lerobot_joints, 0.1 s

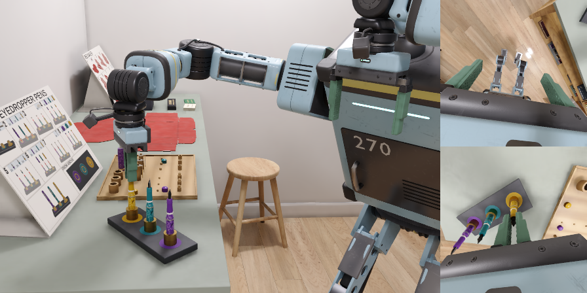R joints -44 121 69 86 99 -84 44, 550 -416 131, 1 0 -100, -31 -95 0, 10. L joints 148 21 -82 108 -58 98 -89, 362 42 326, 0 0 -100, 0 -100 0, 110. Torso joints 382. Base. Camera 1083 392 526, -68 -66 -32, -71 71 2
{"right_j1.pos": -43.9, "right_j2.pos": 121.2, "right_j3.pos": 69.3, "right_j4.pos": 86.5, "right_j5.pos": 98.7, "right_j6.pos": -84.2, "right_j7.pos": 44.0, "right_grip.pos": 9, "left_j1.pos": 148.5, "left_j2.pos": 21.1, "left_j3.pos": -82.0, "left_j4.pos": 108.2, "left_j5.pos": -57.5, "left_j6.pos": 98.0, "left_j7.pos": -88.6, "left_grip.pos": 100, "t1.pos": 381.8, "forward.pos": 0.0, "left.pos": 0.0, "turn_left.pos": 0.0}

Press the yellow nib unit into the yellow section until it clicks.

{"right_j1.pos": -43.6, "right_j2.pos": 121.1, "right_j3.pos": 69.1, "right_j4.pos": 86.6, "right_j5.pos": 99.0, "right_j6.pos": -84.6, "right_j7.pos": 44.0, "right_grip.pos": 0, "left_j1.pos": 148.6, "left_j2.pos": 21.1, "left_j3.pos": -81.9, "left_j4.pos": 108.2, "left_j5.pos": -57.4, "left_j6.pos": 98.0, "left_j7.pos": -88.5, "left_grip.pos": 100, "t1.pos": 381.6, "forward.pos": 0.0, "left.pos": 0.0, "turn_left.pos": 0.0}
